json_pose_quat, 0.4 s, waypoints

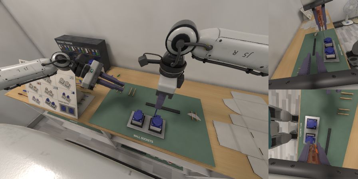R 388 -10 216, -1 -1 -100, 100 -4 -1, 25. L 430 187 216, 26 -79 -55, -96 -18 -19, 20. Base. Camera 144 25 545, 64 21 -74, 31 -95 0
{"right": {"position": [0.388, -0.010, 0.216], "rotation": [0.001, -0.720, -0.694, 0.007], "gripper": 0.025}, "left": {"position": [0.430, 0.187, 0.216], "rotation": [0.233, 0.649, -0.594, 0.413], "gripper": 0.020}, "base": [0.000, 0.000, 0.000]}

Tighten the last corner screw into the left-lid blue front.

{"right": {"position": [0.387, -0.011, 0.208], "rotation": [-0.004, -0.964, -0.267, 0.007], "gripper": 0.000}, "left": {"position": [0.431, 0.187, 0.215], "rotation": [0.233, 0.650, -0.594, 0.413]}}
